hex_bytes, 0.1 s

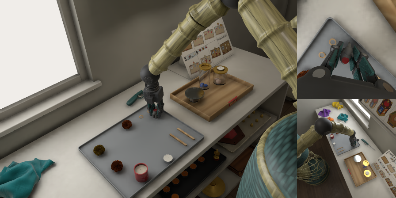R -33 841 996, 5 99 11, 92 0 -40, 30. Base. Camera 876, -5 61 79, 100 8 0

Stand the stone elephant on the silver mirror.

80F80078E800800800C97800800800
